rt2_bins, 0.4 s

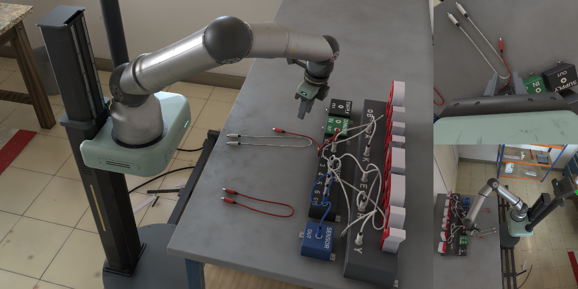R 495 195 929, -17 6 -98, 35 94 0, 30. Base. Camera 589 -947 1764, -24 72 -65, 96 28 -4

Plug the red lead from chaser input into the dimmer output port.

0 116 130 119 147 178 137 186 128 128 128
